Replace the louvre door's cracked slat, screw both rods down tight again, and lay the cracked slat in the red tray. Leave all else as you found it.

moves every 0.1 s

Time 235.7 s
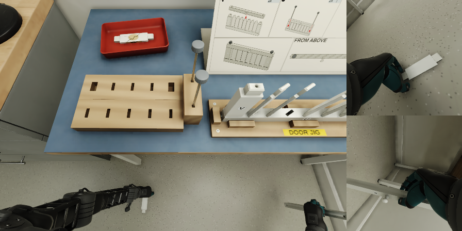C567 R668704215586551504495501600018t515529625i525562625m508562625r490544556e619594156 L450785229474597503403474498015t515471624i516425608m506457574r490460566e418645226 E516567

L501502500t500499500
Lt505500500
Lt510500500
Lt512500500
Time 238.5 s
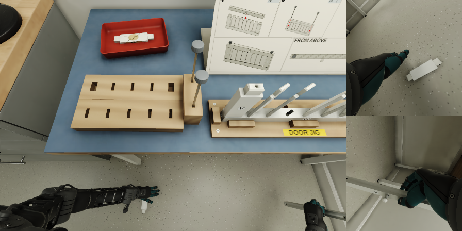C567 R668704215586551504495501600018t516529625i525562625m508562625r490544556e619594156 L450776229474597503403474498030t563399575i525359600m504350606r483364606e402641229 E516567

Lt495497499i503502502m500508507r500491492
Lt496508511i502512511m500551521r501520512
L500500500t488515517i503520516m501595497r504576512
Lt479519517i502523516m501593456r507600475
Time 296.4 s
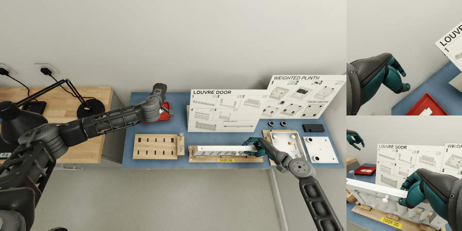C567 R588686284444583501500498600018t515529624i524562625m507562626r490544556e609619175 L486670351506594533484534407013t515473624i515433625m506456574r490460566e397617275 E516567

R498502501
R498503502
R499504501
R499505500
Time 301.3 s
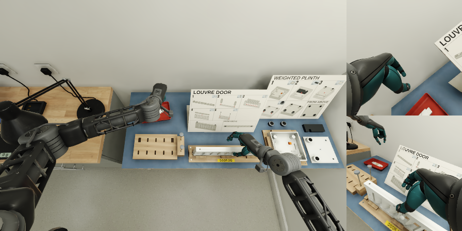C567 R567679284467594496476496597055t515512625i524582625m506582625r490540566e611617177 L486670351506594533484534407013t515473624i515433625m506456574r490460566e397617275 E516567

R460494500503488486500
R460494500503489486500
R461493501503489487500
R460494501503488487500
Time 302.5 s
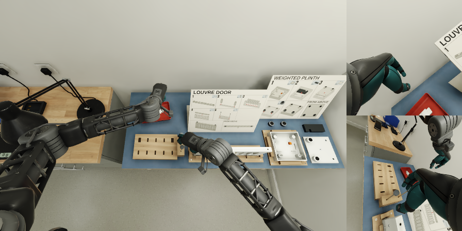C567 R513680284500600500422501562055t515512625i524582625m506582625r490540566e591634202 L486670351506594533484534407013t515473624i515433625m506456574r490460566e397617275 E516567

R479504500500491500500
R489502500
hold
R500500500
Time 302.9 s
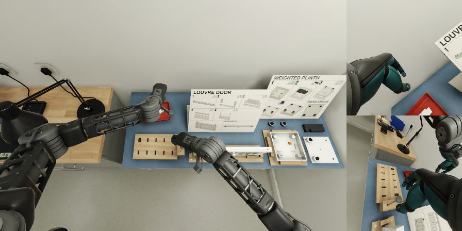C567 R509681284501600500418501558055t515512625i524582625m506582625r490540566e588635205 L486670351506594533484534407013t515473624i515433625m506456574r490460566e397617275 E516567

hold
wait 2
Lt500501500i500498500
Lt500509502i500488502m500499511
Lt500523502i501476502m499490532
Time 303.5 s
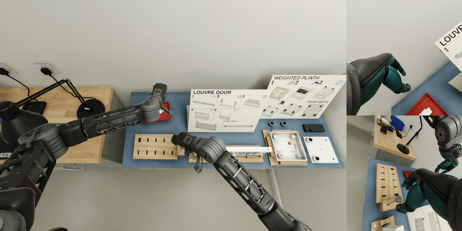C567 R509681284501600500418501558055t515512625i524582625m506582625r490540566e588635205 L486670351506594533484534407021t515478625i515426627m506457581r490460566e397617275 E516567

Lt500533499i504468499m498461547
Lt500530497i507474497m500441538
Li507484497m501455518
Lm502472502
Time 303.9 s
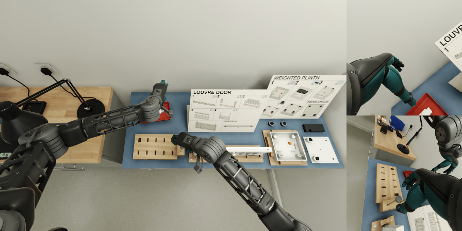C567 R509681284501600500418501558055t515512625i524582625m506582625r490540566e588635205 L486670351506594533484534407095t515510624i522396625m505405626r490460566e397617275 E516567

Lm501489499
hold
R500502500t500505500i500495500m500495500
R501508502499499501500
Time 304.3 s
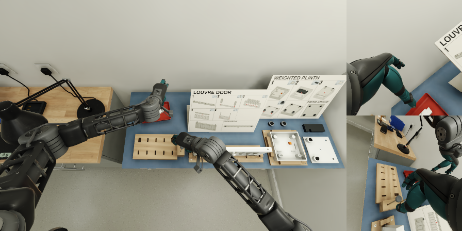C567 R509682284501600500418501558050t515514625i524579625m506579626r490540566e588635205 L486670351506594533484534407096t515512623i523396625m506394625r490460566e397617275 E516567

R501515503498499501500i500495500m500495500
R501517504498500501500t500504500i500495500m500495500
R501516502498500501500t500504500i500495500m500495500
R501514501t500504500
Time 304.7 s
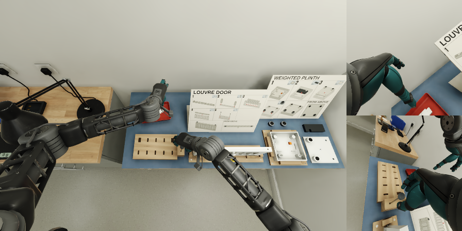C567 R509689285499600496418501557039t515519625i524573625m506573625r490540566e587635206 L486670351506594533484534407096t515512623i523396625m506394625r490460566e397617275 E516567

R500511500t500504499m500497499
R499506500t501514497i499494499m500493498r500500498
Rt500505499i500498500m500497499r500500499
Rt500498501i500501501m500502501r500500501
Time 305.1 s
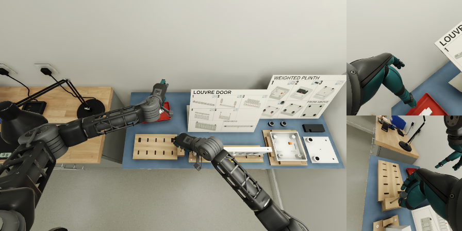C567 R509691285499600496418501557025t516528623i523569625m506568624r490540565e587636206 L486670351506594533484534407096t515512623i523396625m506394625r490460566e397617275 E516567

Ri500503501r500500501
Rt501506501i497491501m498491501
hold
Ri498490500
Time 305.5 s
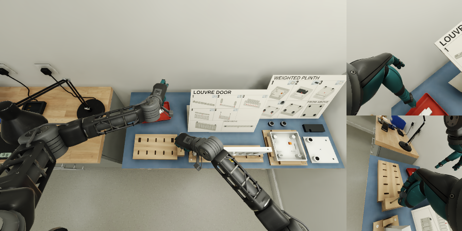C567 R509691285499600496418501557018t516530625i521563626m504562626r490540566e587636206 L486670351506594533484534407096t515512623i523396625m506394625r490460566e397617275 E516567

Ri500495499
Rt500505500i500494498m500498500
Rt500508499i500493497m500497499
Rt500510498i500492497
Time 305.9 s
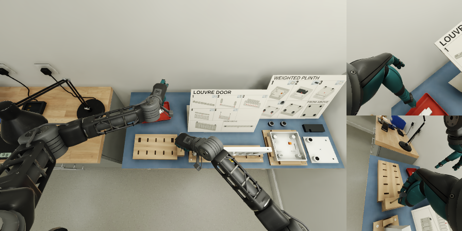C567 R509691285499600496418501557015t516530625i521561626m504560626r490540566e587636206 L486670351506594533484534407096t515512623i523396625m506394625r490460566e397617275 E516567

Rt500512496i500491496m499497498
Rt500514495i499490496m499496498
R500500500t501515494
hold
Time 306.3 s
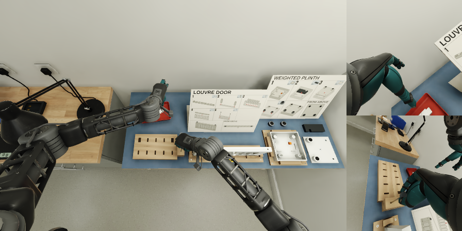C567 R509691285499600496418501557014t515531624i521560625m503560625r490540566e587636206 L486670351506594533484534407096t515512623i523396625m506394625r490460566e397617275 E516567

hold
hold
R500491500 Lt500489501i500507500m500508500
R500481501 Lt500484501i500512500m500513500
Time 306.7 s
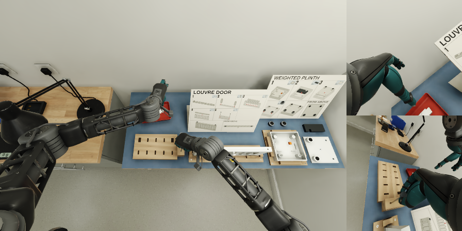C567 R509688285499600497418501557014t515531624i521560625m503560625r490540566e587635206 L486670351506594533484534407092t515506624i523400626m506398625r490460566e397617275 E516567

R501474502 Li500512500m500512500
R501471501 Lt500489500i500512500m500512500
R501469500 Lt500487500i500513500m500512500
R502468500500499500500 Lt500486500i500513500m500512500
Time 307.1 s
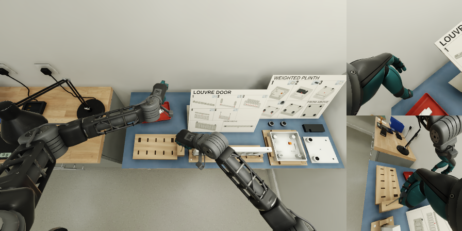C567 R509678285499600497418501557014t515531624i521560625m503560625r490540566e589634208 L486670351506594533484534407063t515492624i523414625m506412625r490460566e397617275 E516567

R503463500501498500500 Lt500488500i500512500m500512500
R504458499501497499500 Lt500492500i500505500m500512500
R504454498501496499500 Lt500498500i500505500m500505500
R506454498501495500500e507491511 Lt500498500i500503500m500504500
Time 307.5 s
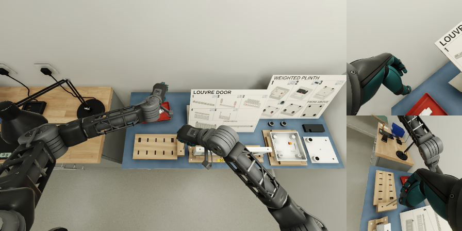C567 R511657285500600499415501553014t515531624i521560625m503560625r490540566e593630212 L486670351506594533484534407039t515480624i523426625m506426625r490460566e397617275 E516567

R516460499501494500500 Lt501497500
R528469499501493500500 Lt501486497i500507499m500507498r500500498
R539482499500492500500 Lt500496499i500502499m500502499r500501500
R546494499500491500500 Lt500503500i500499500m500499500r500500501
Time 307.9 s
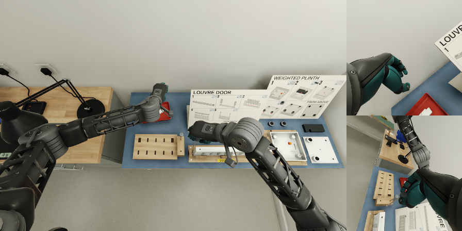C567 R525647284500600500410500543014t515531624i521560625m503560625r490540566e601624212 L486670351506594533484534407027t515472623i523431624m506430624r490460565e397617274 E516567

R548500499500491500500
R549501499500492499500 L501500498
R549501499499492499500 L504501489497501501500
R549501499499491500500 L509502478494503502500
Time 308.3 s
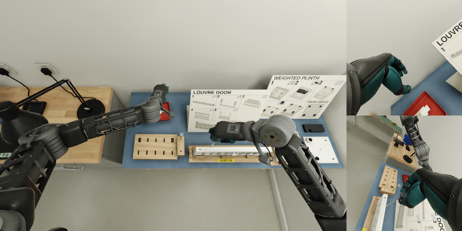C567 R546647284500600500405500531014t515531624i521560625m503560625r490540566e611616205 L487670348505595531483531406035t515478624i523428625m506428625r490460566e397617274 E516567

R548501499500491500500 L514502466492505502500
R548501499500492500500 L518502457490505503500
R548501499500492499500 L520503452488506503500e505503500
R549501500500491499500 L521504451488506503500e507504501
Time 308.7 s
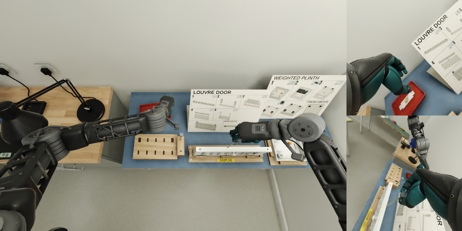C567 R566647284500600500402500519014t515531624i521560625m503560625r490540566e617610199 L495672329504599515474516405036t515478624i523428625m506428625r490460566e398619274 E516567

R548501500500491500500 L520504451488506503500e510506500
R548501499499492500500 L521506451488506503500e513508499
R548501498499492499500 L523511457491504503500
R549500499500491499500 L525517464495502502500
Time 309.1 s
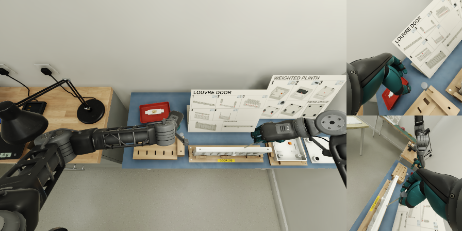C567 R587647284500600500400500506014t515532624i521560625m503560625r490540566e620605198 L504675309500600501467501406036t515478624i523428625m506428625r490460566e403622273 E516567

R549500499500491499500 L521518474
R547501499500491499500 L515514484499501500500
R545501500500492499500 L507507493
R543501499499492499500
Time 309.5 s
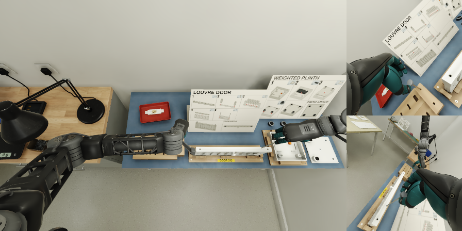C567 R608647283500600500400500493014t515532624i521560625m503560625r490540566e621602201 L510680303500600500466500406036t515478624i523428625m506428625r490460566e410627271 E516567

R538501499499493499500
R530502500500495500500 L500500500
R518506500500497500500
R508510500
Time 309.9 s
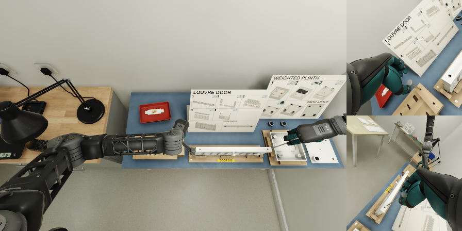C567 R619649283499600500401499486014t515532624i521560625m503560625r490540566e621601206 L510680302500600500466500406036t515478624i523428625m506428625r490460566e410627271 E516567

R502508500
R500503500500500499500
hold
hold
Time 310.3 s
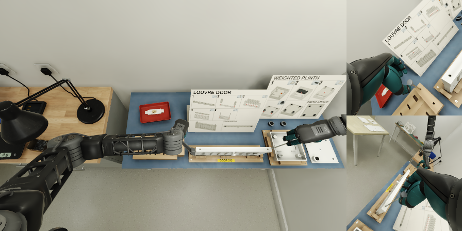C567 R619651283500600500401500486014t515532624i521560625m503560625r490540566e621601206 L510680302500600500466500406036t515478624i523428625m506428625r490460566e410627271 E516567

L499507502499500500500
L499514504498500499500
L499517503
L499516502499500499500
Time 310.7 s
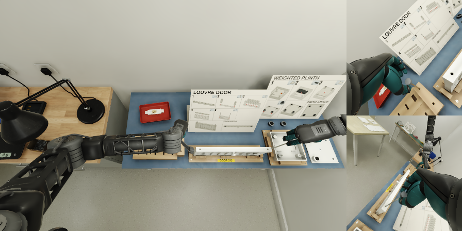C567 R619651283500600500401500486014t515532624i521560625m503560625r490540566e621601206 L509686304501600498466498406036t515478624i523428625m506428625r490460566e410627270 E516567

L500514500e501501500
L500511500
L500506500
hold
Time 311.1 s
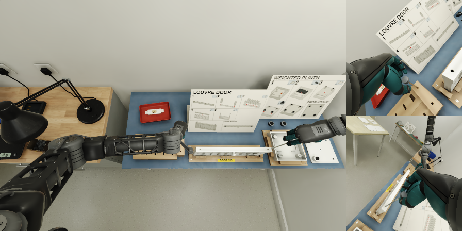C567 R619650283500600500401500486014t515532624i521560625m503560625r490540566e621601206 L509690304501600497466498406036t515478624i523428625m506428625r490460566e410628269 E516567

hold
hold
Lt501489501i498509501m498511501
hold
Lt501491500i498510500m499511500
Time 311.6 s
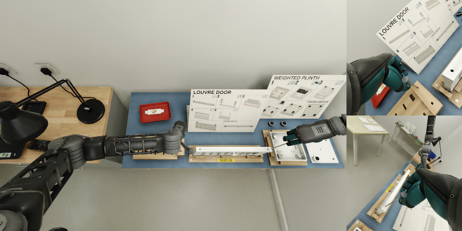C567 R619650283500600500401500486014t515532624i521560625m503560625r490540566e621601206 L509690304501600497466498406019t516470625i522435626m504437626r490460566e410628269 E516567

Li499507499
Lt500496499
Lt500494499i500507499m500503500
Lt500492498i500509498m499503499
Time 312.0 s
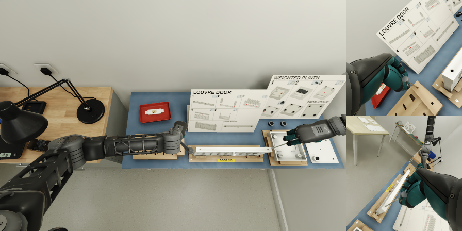C567 R619650283500600500401500486014t515532624i521560625m503560625r490540566e621601206 L509690304501600497466498406015t516470625i521439626m504440626r490460566e410628269 E516567

Lt500490497i500511497m499504499
Lt500487496i499511496
Lt501485495i498511495m500502498
Lt502483495i498511495m501501498
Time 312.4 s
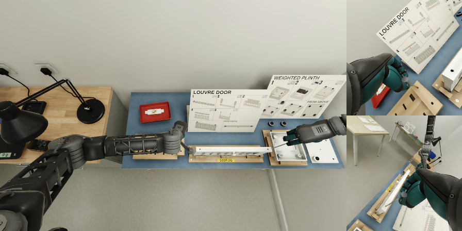C567 R619650283500600500401500486014t515532624i521560625m503560625r490540566e621601206 L509690304501600497466498406014t514469624i521440625m503441625r490460566e410628269 E516567

hold
L500498500
L500491501
L500482501
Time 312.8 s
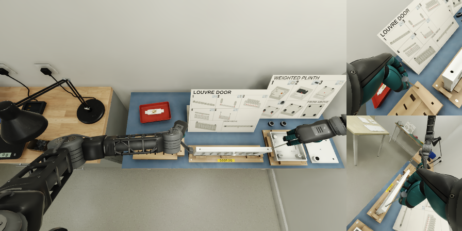C567 R619650283500600500401500486014t515532624i521560625m503560625r490540566e621601206 L509687304501600497466498406014t514469624i520439625m504440625r490460566e410627270 E516567

L500475501
L500471501
L501470499500499501500
L502468496e502494508
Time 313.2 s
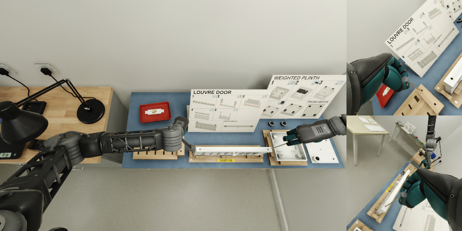C567 R619650283500600500401500486014t515532624i521560625m503560625r490540566e621601206 L509675303501600497467498406014t514469624i520439625m504440625r490460566e409626272 E516567

L503465491500498500500e504494508
L504460488501496500500e508496507
L505457484501496501500e513498507
L507456484501497501500e518498508
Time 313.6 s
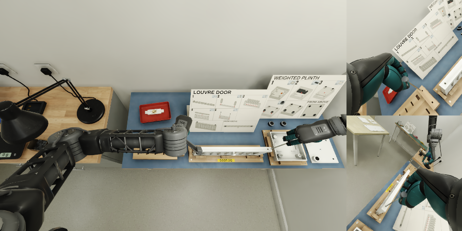C567 R619651283500600500401500486014t515532624i521560625m503560625r490540566e621601206 L511657298500600499471499404014t514469624i520439625m504440625r490460566e412624275 E516567

L515461482e525500508
L524469480501501501500e534501507
L533483480501503501500e538501504
L537494481500505500500e537501501
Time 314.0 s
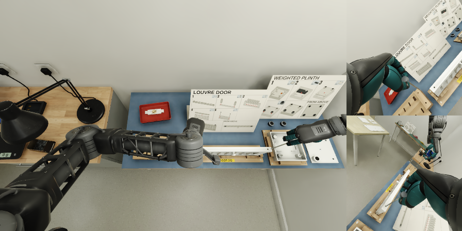C567 R619651283500600500401500486014t515532624i521560625m503560625r490540566e621602206 L522647290500600500469500405014t514469624i520439625m504440625r490460566e425624278 E516567

L535500484500506500500e532501500
L528502487500505500500
L517506492500503500500
L508510496
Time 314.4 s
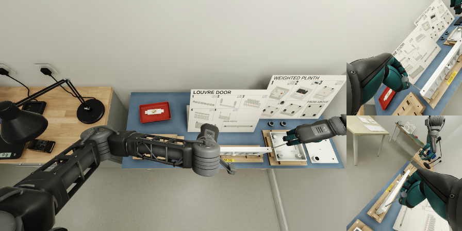C567 R619650283500600500401500486014t515532624i521560625m503560625r490540566e621601206 L532648285499600500463500407014t514469624i520439625m504440625r490460566e436624277 E516567

L502508499
hold
hold
hold
R500503500501500501500 L500502500499501499500
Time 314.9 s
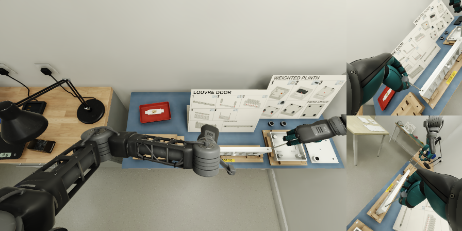C567 R619651283500600500401500486014t515532624i521560625m503560625r490540566e621601206 L533650285500600500463500407014t514469624i520439625m504440625r490460566e436625276 E516567

R501505500 L500504500499501498500
R501506499501500502500 L500506500499500498500
R500505499 L500505500499499498500
R500503499 L500503500499500499500
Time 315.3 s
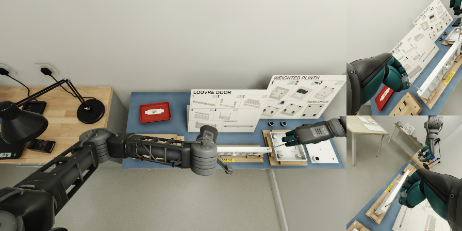C567 R619653283498600501401498486014t515532624i521560625m503560625r490540566e620602206 L533652285503600498463499407014t514469624i520439625m504440625r490460566e434626275 E516567

R500501500
hold
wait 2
R500500500500500501500
R500501501
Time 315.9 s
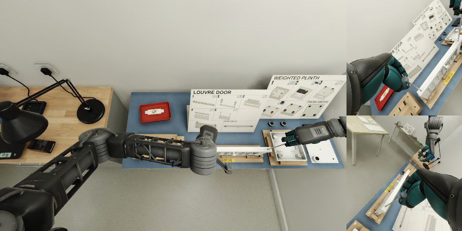C567 R619653283497600501401498486014t515532624i521560625m503560625r490540566e620602206 L533652285502600498463499407014t514469624i520439625m504440625r490460566e434626275 E516567

R500502501 L501500499
R500503500 L501502499500500501500
R500504499 L500504500
R500505500 L500505500
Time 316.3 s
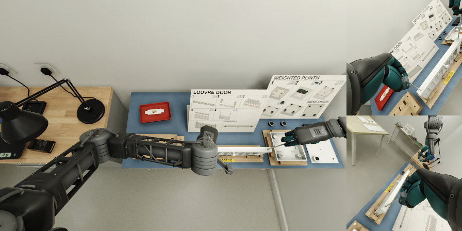C567 R619654283497600501401497486014t515532624i521560625m503560625r490540566e620603206 L533653284502600498463499407014t514469624i520439625m504440625r490460566e434626275 E516567

R500505500 L499505500
R500505500 L500505500
R500505500 L500505500
R500505500 L500505500
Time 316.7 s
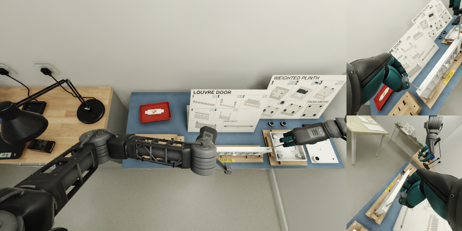C567 R619657283497600501401497486014t515532624i521560625m503560625r490540566e620604206 L533655284502600498463499407014t514469624i520439625m504440625r490460566e434627275 E516567

R500505500 L500505500
R500504500 L500505500
R500503500 L500504500
hold
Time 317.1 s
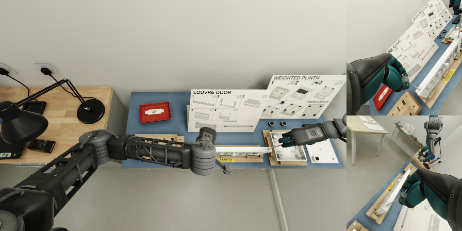C567 R619658283497600501401497486014t515532624i521560625m503560625r490540566e619604206 L533657284502600498463499407014t514469624i520439625m504440625r490460566e433627274 E516567

hold
hold
R500511500500496500500 L500512500500496500500
R500523500500492500500 L500524500500491500500
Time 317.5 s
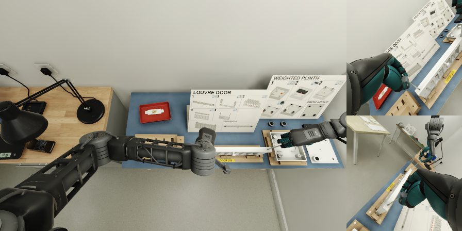C567 R619662283497600501402497482014t515532624i521560625m503560625r490540566e619605207 L533661284502600498467498406014t514469624i520439625m504440625r490460566e434628273 E516567

R500530500500487500500 L500530499500486500500e506509489
R501529501500484500500 L500529500501483500500
R500523501500483499500 L500523501501482500500
R500517500500482499500 L500517500500482500500
